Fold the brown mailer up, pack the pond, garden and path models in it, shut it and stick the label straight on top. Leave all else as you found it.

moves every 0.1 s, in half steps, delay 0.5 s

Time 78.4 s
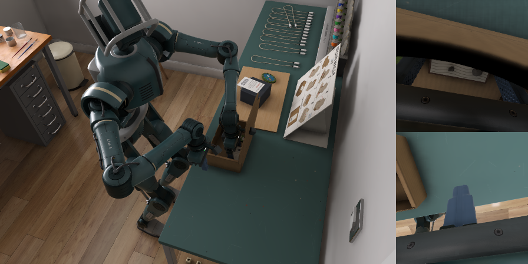C548 R490771444516598494467500406000e427714394 L524804485513599495466500406096e517722557

L511388543502490499500
L519416580501480502504
L525454614501474502500
L529484631501472502500
L529500640500470500500
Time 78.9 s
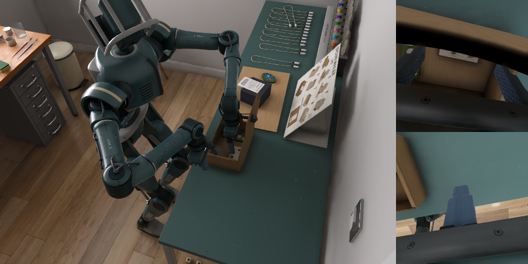C548 R490771444516598494467500406000e427714394 L524782486513599495466500406103e519711561

L531500639500470500500e474494625
L530500637502470499500
L534500634503470501500
L544502633503470501500
L555502629500470500500
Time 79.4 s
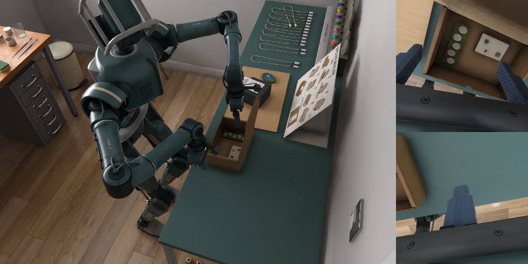C548 R490771444516598494467500406000e427714394 L530767511514599497484500401108e519701582

L564500625500470500500
L568500623502470499500
L571500620502470499500e467506542
L571502620502470499500e471504534
L571500620500470500500e477506526
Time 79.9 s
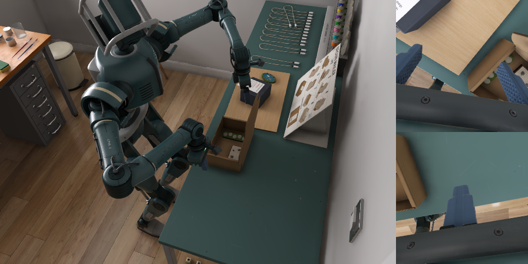C548 R490771444516598494467500406000e427714394 L539767546514599501511500401108e510702613

L572500622502470499500e483504518
L571500620502470499500
L570508616502470499500
L559540601502472499500
L547578577501476497500
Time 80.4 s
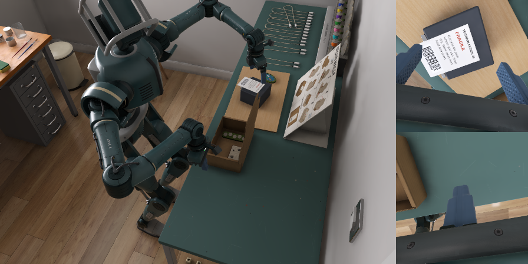C548 R490771444516598494467500406000e427714394 L557767577513599505537500407108e500705628

L528612542501486497500
L511622513
L502584499
L499534496
hold
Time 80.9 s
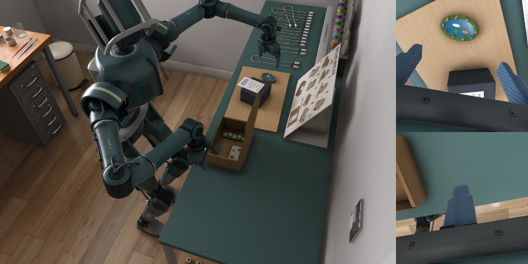C548 R490771444516598494467500406000e427714394 L574772606510599508560500420108e499707629

L499500498
L502504499
L504520501500506500500
L506538500500510500500
L504546501500508500500
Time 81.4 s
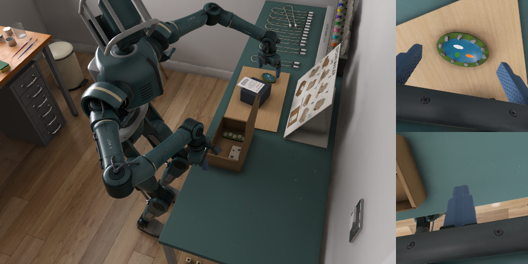C548 R490771444516598494467500406000e427714394 L576792610511599509563500423108e502715626

L502540499
L500528500
L500518500
L500510500
hold
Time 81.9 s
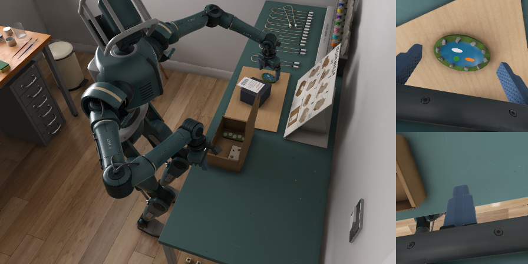C548 R490771444516598494467500406000e427714394 L577797610511599509560500420108e503716625

hold
L500500500500500500496
hold
hold
L498500501500500500496
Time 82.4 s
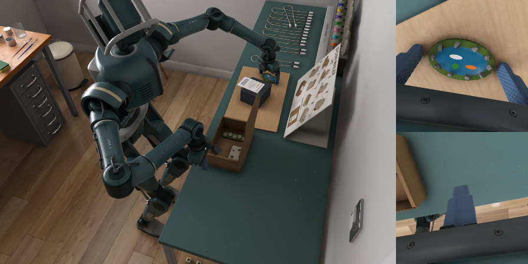C548 R490771444516598494467500406000e427714394 L577803610511599508559500420108e504719623

hold
L500500500500500500496
hold
L500500500500500500496
L500500500
L500500500500500500496
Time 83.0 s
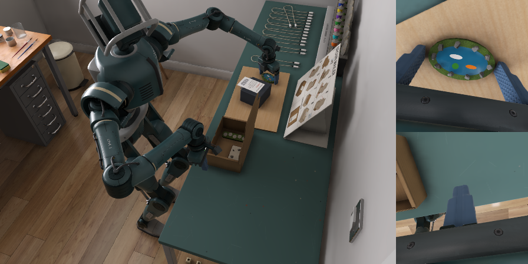C548 R490771444516598494467500406000e427714394 L577803610511599508559500420100e504719623

hold
hold
L500498500500500500506
L500488500e504486499
L500472500e499480504
L502448499
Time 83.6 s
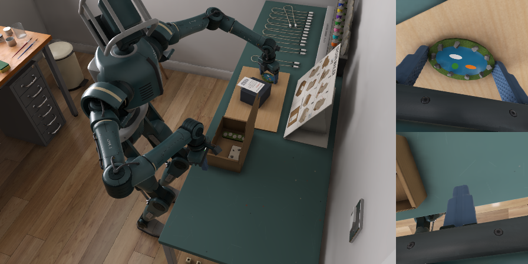C548 R490771444516598494467500406000e427714394 L577803610511599508559500420091e504719623

L500436500
L500450500
hold
hold
hold
hold
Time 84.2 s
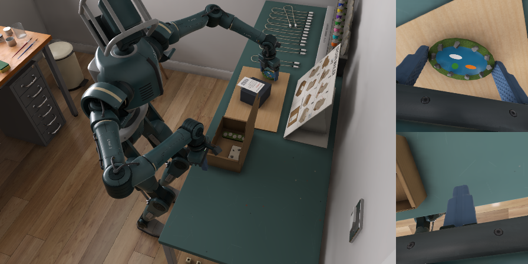C548 R490771444516599494467500406000e427714394 L577795610512599508559500420091e503716624

L490454482
L479414460500502500500
L458422427500510500500
L441466397501522502500
L431494381499528503500
L430500377498530501500
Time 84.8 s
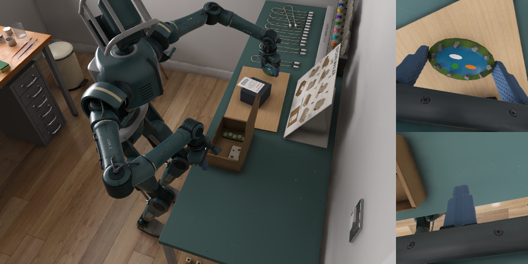C548 R490771444516598494467500406000e427714394 L577791610511599508559500420091e502714626

L430500377498532501500e516492483
L430502375499532503500e525488471
L430500377501532502500e532488461
L428502378500532500500e536492453
L430500377498530501500
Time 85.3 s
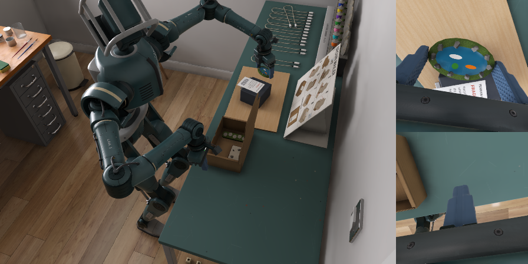C548 R490771444516598494467500406000e427714394 L566778590512599507549500413091e499709629

L430500377499530503500
L431500379501532502500
L431500379500532500500e540490414
L429500380498530501500
L429500380498530501500
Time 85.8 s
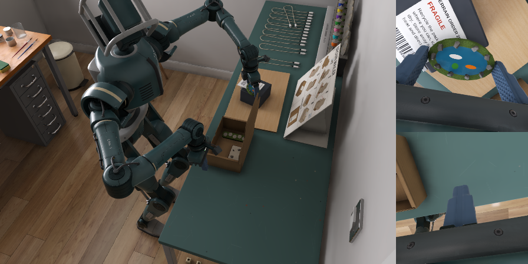C548 R490771444516598494467500406000e427714394 L547778558514599504522501402091e506707621

L430500377498532501500
L431502379500532500500
L431510381500530500500
L436528390498526501500e500516385
L455568422498518501500
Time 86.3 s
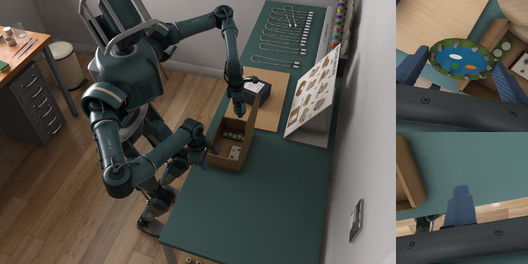C548 R490771444516599494467500406000e427714395 L529778527514599500495501400091e516706599

L477604461
L493602490
L500574500
L501544502
L501528502
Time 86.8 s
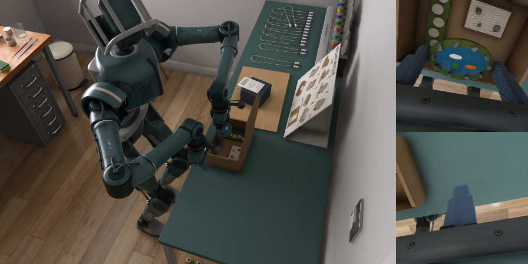C548 R490771444516598494467500406000e427714395 L511781496513599496468501405091e520708569

L500518500
L503512501500500500510
hold
L501502502
hold
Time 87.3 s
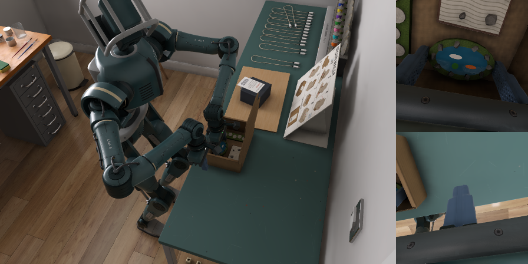C548 R490771444516598494467500406000e427714394 L508801491513599495465500406091e518720561

hold
hold
L500484500
R503494503 L502464499
R521462519 L502434499
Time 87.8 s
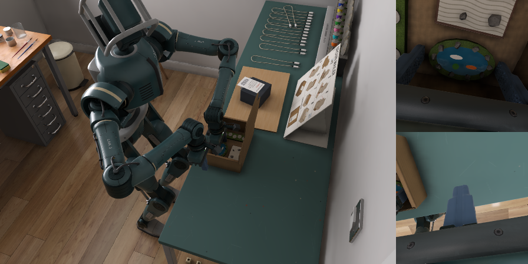C548 R490771444516598494467500406000e427714394 L508804491513599495465500406101e518721561

R541428537 L500412500
R551410549501502502500 L504394505
R552408551 L509394514500498500495
R553408548 L521416542
R553408548 L537444572499500503472
R555412550503500501500e561446554 L548466592496500508500
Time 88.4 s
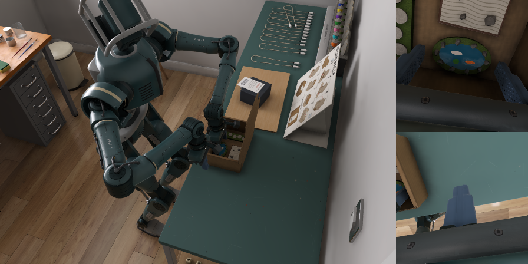C548 R492768445516598494467500406000e429713395 L508797491513599495465500406101e519717562

R559418555 L549476598493500513460
R565436561 L549482598493502513500
R572454570500500500500 L549482598493502513460
R578472576 L549482598493500513464e465500603
R581486579500500500500 L550482600493500513460
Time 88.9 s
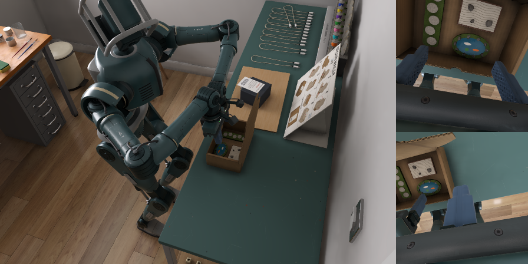C548 R505745457515599494466500406000e447703405 L512774499513599495466499406088e520705574

R581502577500502500500 L550482600493500513460
R576514568 L546482593493500513467
R550514541500500500500 L529488558
L511496522
hold
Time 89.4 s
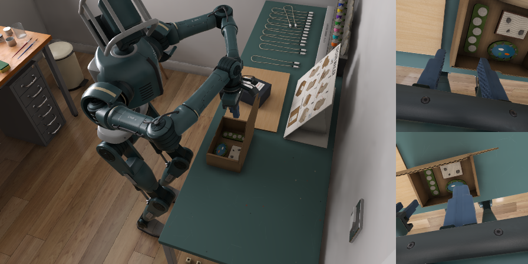C548 R523730474514599495466500406000e464693424 L525769525502599488465489407043e514705605

R499502496
hold
hold
R500500500
R501500502
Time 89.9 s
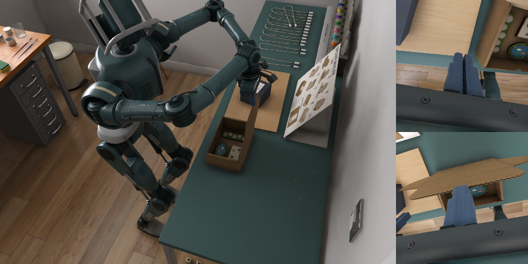C548 R537731488512599495466499406000e474692443 L534765543494598483466482408000e506707620

hold
hold
hold
R496518501
R492534502
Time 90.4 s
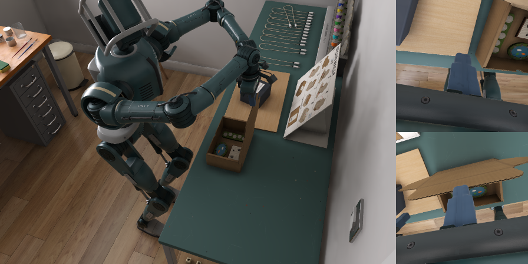C548 R537731488513599495466500406000e474693443 L534765543494599484466483407000e507707619

R487534504
R481518506
R473520508
R471526509
R470530511
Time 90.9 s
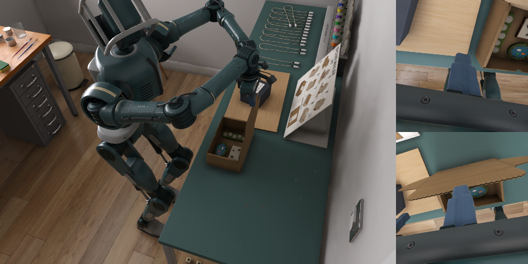C548 R537733488513599495466500406000e474693443 L534765543494599484466483407000e507707619

R468534512
R464540513
R464550513
R470560511
R476560510
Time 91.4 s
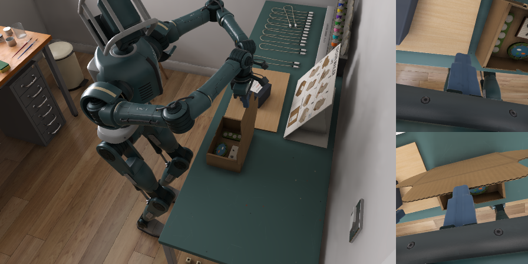C548 R531735490515599495466500406000e473694439 L534765543494599484466483407000e507707619

R480560508
R489562505 L500500500
R502560499
R511550495
R513534494
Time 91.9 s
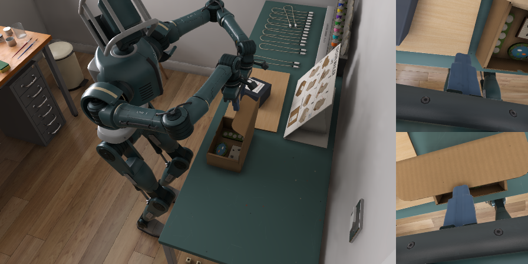C548 R522744493513599495465500406000e472698435 L534765542494599484466483407000e507707619

R511522495
hold
hold
hold
R491504499
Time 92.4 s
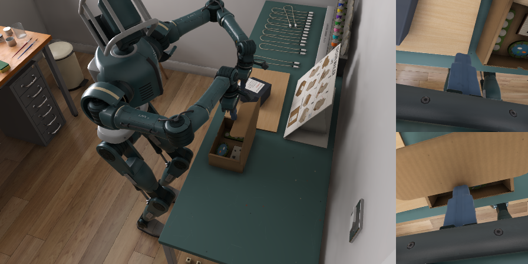C548 R521757494513599495466500406000e472704434 L534765543494599484466483407000e507707619

R477504495500498500500
R458504467
R446502435
R456504407508500500500
R472506396515500502500 L504498499
R483510392521498502500 L522496497494500502500
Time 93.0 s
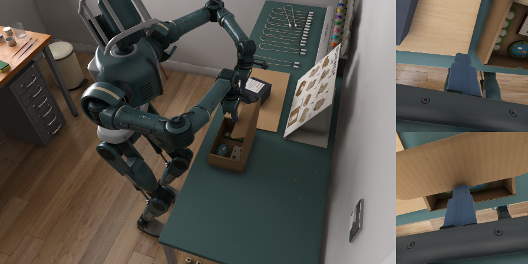C548 R521759494513599495466500406000e472706433 L534765543494599484466483407000e507707619

R486512393523498501500 L544492493490500503500
R486512393523498501500 L555492489489500504500
R487510393524498503500 L554492485489500504500
R501510397526498502500 L552494479489500504500
R524508409523498501500 L551494476489498504500e518498469
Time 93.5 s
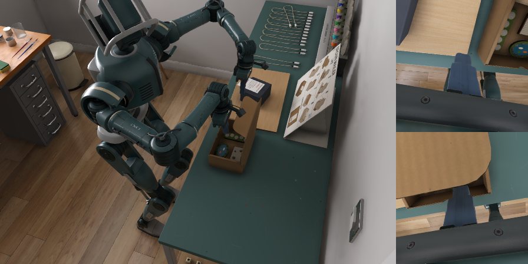C548 R511760477513599501467505406000e460708415 L534765542494599484466483407000e507707619

R562504443517500501500 L549498470489498504500
R586502479511500501500 L545498469490500503500
R565500501506498500500 L529502478494500502500
R528500504
hold
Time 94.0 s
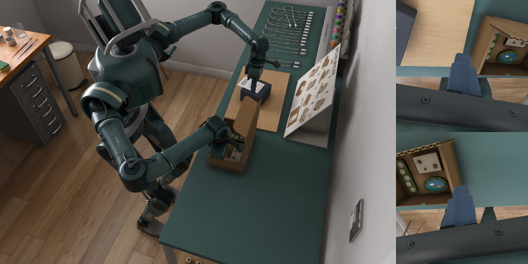C548 R509763449512597523468525409000e437715399 L547763539491596474467473410000e510708615

hold
hold
hold
L501498502
hold
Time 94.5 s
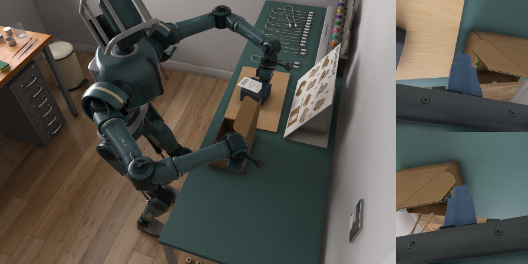C548 R522763442511594533469535412000e444717403 L556763533488594468468466411000e513709608

L503500501
hold
hold
hold
R502500508500502500500 L495500483
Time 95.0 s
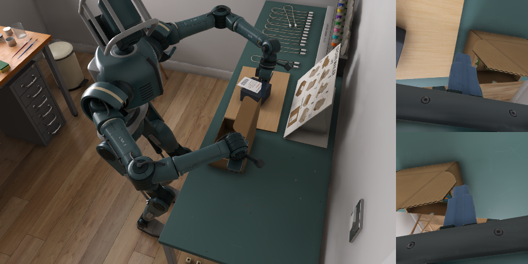C548 R522763442511594533469534411000e444717403 L555762533489594468468466411000e513709608

R505500515e508492504 L490500468500502500500
R506500519 L489500466
R505500517 L493500477
R502500512 L495500489
hold
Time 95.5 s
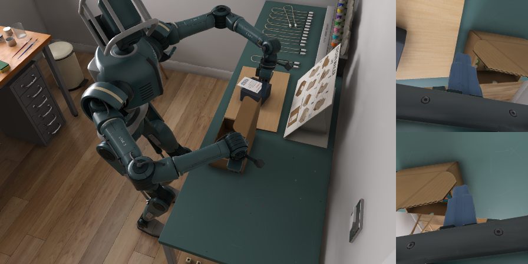C548 R522763442511594532469534412000e444717403 L556762533489594468468466411000e513709608

hold
L499500496
hold
R499502509 L494500494
R496502514 L489500493
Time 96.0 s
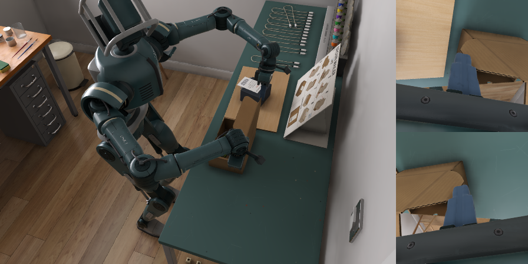C548 R523763446511594532468534412000e446716404 L554762528489594468468467411000e515709604

R490502516 L484500495
R487502519 L480500496499500503500
R481502521505500511500 L474500496502500512500
R478502524510500520500 L468500498505500524500
R475502527512498526500 L465502494507502529500
R474504531513498527500 L462502493507500529500
R475504535513500529500 L459502490509500529500
R478504538511500528500 L458504486509500529500e511502469
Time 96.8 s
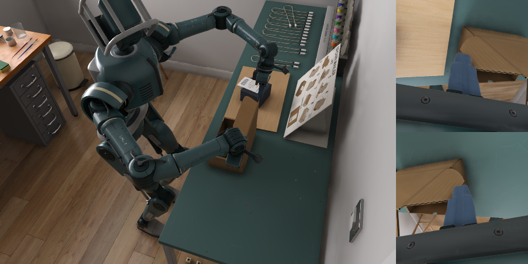C548 R521763447511594531467533412000e445716403 L551762528489594469468467411000e514708606

R483504541511500528500 L460504481509500529500e513502462
R488504542511500528500 L463504476509500529500
R494504542510500524500 L468504472508500525500
R499502542508500520500 L473502469507500521500
R504502541508500518500 L480502469508500518500
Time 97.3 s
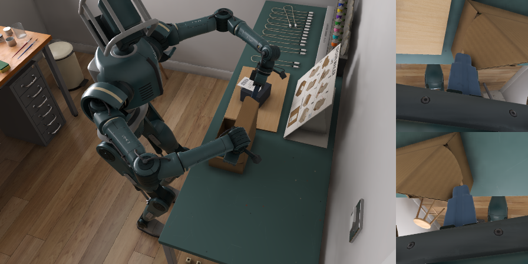C548 R515763453491592539460533414000e449717406 L543762528468592476475467409000e516709601

R506500534507500517500 L484500469507500517500
R506500519504500511500 L490500480504500511500
R502500508
hold
L500500500
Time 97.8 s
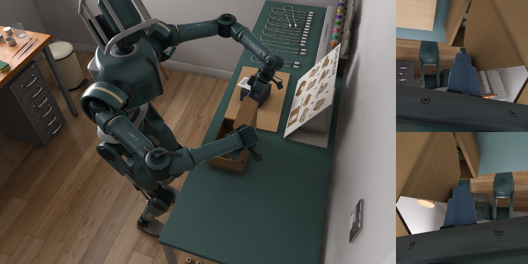C548 R512764463471584547453530417000e457719412 L534763522448584482482469406000e519711591

R502504499 L502504499
R509522495 L510522499
R514540491 L514540498500498500500
R497538499499500498500 L499540503499498498500
R476526510498500494500 L476526510498500494500
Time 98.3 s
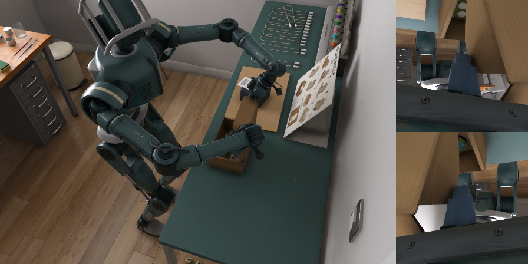C548 R513764467464580549451529418000e461720417 L532763518441580485485471406000e520712585

R462520514496500489500 L462520514496500489500
R464524513495500485500 L462522514495500485500e490492554
R468528512493500479500e461504464 L468528512492500480500
R472530511490500476500e460498464 L469532510490500476500
R477534507489500472500 L477534507489500472500
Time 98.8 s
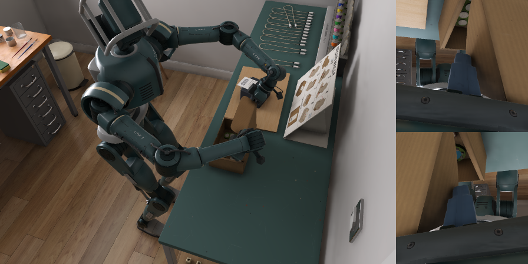C548 R514770467465580549451529418000e461722418 L533769518442580484485471406000e520715585

R485536505489500470500 L485536505490500469500
R492540502488500468500 L490540503490500468500
R495538504488500468500 L492538502488500468500
R497526503493498479500 L494526502492502480500
hold
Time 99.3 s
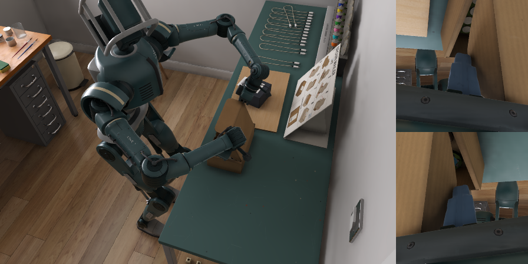C548 R505777470480588543457532416000e452724409 L524776521457588479480468408000e517714598

R502502499500500500500 L501502497500500500500
hold
hold
R498492488 L500500500
R495480472
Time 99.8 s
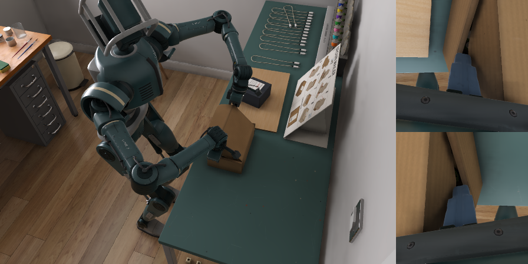C548 R503784471502593536465534413000e444725403 L522783522479593471471466410000e513715608

R515460462501500497500
R544446461505500494500
R567438466506500492500
R572436475506500492500
R566448509504500492500
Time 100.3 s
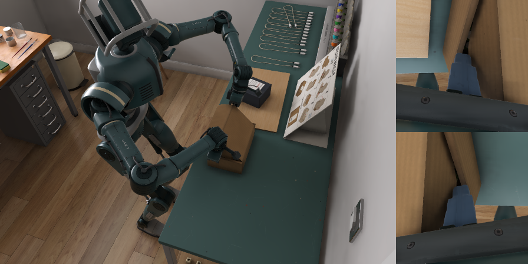C548 R503783469502593536465534413000e443725403 L522783522479593471472466410000e513715608

R553466550504500492500
R543486583505500490500e549494537
R534498596505500490500
R525508599506502492500
R516518598506502492500
